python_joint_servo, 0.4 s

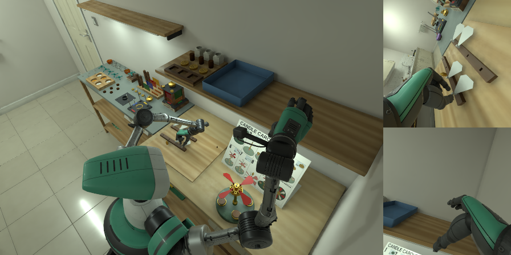R joints 128 39 -19 73 62 -96 25, 465 -303 676, 63 44 -64, 73 -5 68, 96, tips 15 -12 123, 21 106 124, 4 106 125, -13 107 122, -28 104 102. L joints 130 29 -140 83 107 -105 125, 491 306 57, -40 0 -91, 11 -99 -5, 2, tips 15 -34 125, 16 -59 126, 7 -43 74, -10 -40 66, -21 -39 60. Torso joints 192. Base. Camera -23 -514 1133, 43 58 -70, 75 -66 -9
right.servo_j([2.233, 0.683, -0.337, 1.275, 1.090, -1.678, 0.429])
right.gripper.move(0.096)
right.move_thumb(0.015, -0.012, 0.123)
right.move_index(0.021, 0.106, 0.124)
right.move_middle(0.004, 0.106, 0.125)
right.move_ring(-0.013, 0.107, 0.122)
right.move_little(-0.028, 0.104, 0.102)
left.servo_j([2.275, 0.506, -2.452, 1.449, 1.862, -1.829, 2.177])
left.gripper.move(0.002)
left.move_thumb(0.015, -0.034, 0.125)
left.move_index(0.016, -0.059, 0.126)
left.move_middle(0.007, -0.043, 0.074)
left.move_ring(-0.010, -0.040, 0.066)
left.move_little(-0.021, -0.039, 0.060)
torso.move(0.192)
base.move(0.000, 0.000, 0.000)

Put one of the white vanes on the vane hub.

left.servo_j([2.237, 0.517, -2.428, 1.446, 1.840, -1.830, 2.188])
left.move_index(0.016, -0.060, 0.126)
